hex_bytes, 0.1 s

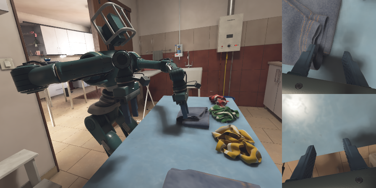R -50 212 482, 8 100 -3, -40 0 -92, 49. L 211 300 673, 20 98 -7, -40 1 -92, 50. Base. Camera 1172, -2 25 97, 100 8 0

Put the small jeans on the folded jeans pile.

8008008008008008008CD7FF8427FC7AF8167EE8CB800800800
